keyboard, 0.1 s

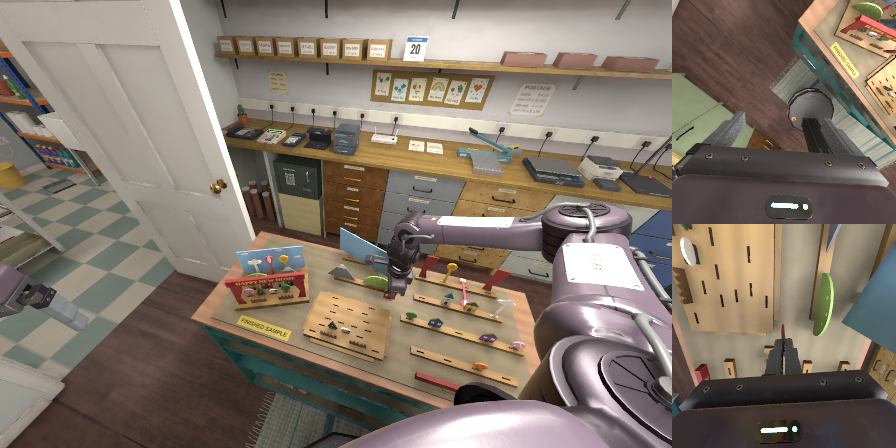R 186 667 412, 1 100 3, 17 -3 99, 3. L -450 346 138, 0 100 0, 93 0 37, 110. Base. Head -22 42. Camera 776, 0 67 75, 100 -1 0

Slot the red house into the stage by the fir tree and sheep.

R> a26 s10 e1 x2
